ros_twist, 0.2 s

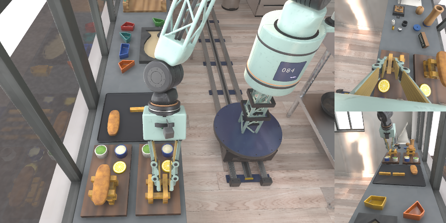R 700 -624 84, 51 -1 -86, -2 -100 0, 26. Camera 1009 -632 793, -64 3 -76, 3 100 1

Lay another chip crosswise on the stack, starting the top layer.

twist: {linear: {x: -0.125, y: -0.003, z: 0.063}, angular: {x: 0.01, y: 0.22, z: -0.45}}
gripper: {position: 0.026}
